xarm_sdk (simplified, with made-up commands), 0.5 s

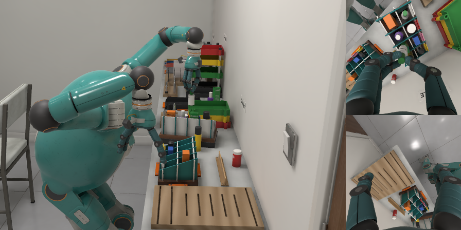R 226 -486 215, 0 0 -100, -87 49 0, 126, tips 0 -75 145, 12 74 146, -12 74 146. L 399 169 241, -2 -2 -100, 66 75 -2, 5, tips 0 11 145, 12 -11 146, -12 -12 146. Base. Camera 318 -1676 754, 0 94 -33, 100 1 2
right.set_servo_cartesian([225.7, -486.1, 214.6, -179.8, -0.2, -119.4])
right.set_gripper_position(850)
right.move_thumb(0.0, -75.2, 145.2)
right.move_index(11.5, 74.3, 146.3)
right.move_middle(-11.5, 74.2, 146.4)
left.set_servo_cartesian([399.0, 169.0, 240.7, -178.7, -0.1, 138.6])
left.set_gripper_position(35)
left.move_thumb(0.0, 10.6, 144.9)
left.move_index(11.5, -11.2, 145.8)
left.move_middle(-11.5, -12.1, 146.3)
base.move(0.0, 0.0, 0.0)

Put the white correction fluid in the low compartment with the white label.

right.set_servo_cartesian([225.7, -486.3, 214.7, -179.8, -0.1, -119.4])
right.move_thumb(0.0, -75.5, 145.1)
right.move_index(11.5, 74.2, 146.4)
right.move_middle(-11.5, 74.2, 146.2)
left.set_servo_cartesian([369.5, 43.6, 241.1, -178.4, 0.1, 141.6])
left.set_gripper_position(0)
left.move_thumb(0.0, 2.7, 141.3)
left.move_index(11.5, -4.7, 143.2)
left.move_middle(-11.5, -4.3, 143.4)
